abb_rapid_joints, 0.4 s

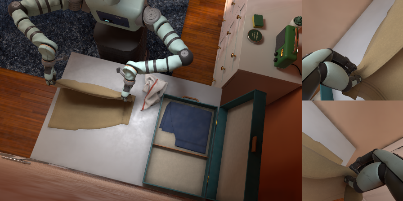R joints 100 74 -72 111 95 -87 90, 576 -202 230, 0 0 -100, 100 0 0, 1, tips 14 37 102, 18 51 105, 3 50 104. L joints 94 73 -82 124 78 -83 106, 528 184 135, 0 1 -100, -100 -1 0, 0, tips 16 -36 102, 19 -50 105, 3 -49 104. Torso joints 164. Base. Camera 972 361 1495, -32 -2 -95, -25 97 7
T_ROB_R: MoveAbsJ [100.0,73.9,-72.1,111.2,95.2,-87.1,90.2], vmax, fine, tool0;
T_ROB_R: g_MoveTo 1.1;
T_ROB_R: Set_thumb [14.5,37.0,101.7];
T_ROB_R: Set_index [18.4,50.9,104.8];
T_ROB_R: Set_middle [3.0,50.5,104.1];
T_ROB_L: MoveAbsJ [94.2,73.0,-81.7,124.1,77.8,-82.5,106.3], vmax, fine, tool0;
T_ROB_L: g_MoveTo 0.4;
T_ROB_L: Set_thumb [15.5,-36.4,102.3];
T_ROB_L: Set_index [18.7,-50.2,105.3];
T_ROB_L: Set_middle [3.2,-48.7,104.2];
Set_torso [164.3];
Set_base [0.0,0.0,0.0];

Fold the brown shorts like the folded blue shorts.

T_ROB_R: MoveAbsJ [99.8,73.5,-72.2,110.5,95.1,-86.9,89.8], vmax, fine, tool0;
T_ROB_R: g_MoveTo 0.0;
T_ROB_R: Set_thumb [16.3,58.9,89.5];
T_ROB_R: Set_index [17.0,32.0,96.3];
T_ROB_R: Set_middle [3.6,41.9,100.1];
T_ROB_L: MoveAbsJ [94.1,72.7,-81.7,123.5,77.8,-82.2,105.9], vmax, fine, tool0;
T_ROB_L: g_MoveTo 0.0;
T_ROB_L: Set_thumb [16.3,-59.5,88.9];
T_ROB_L: Set_index [16.3,-29.8,95.7];
T_ROB_L: Set_middle [3.7,-40.5,100.1];
Set_base [-0.3,0.0,0.0];
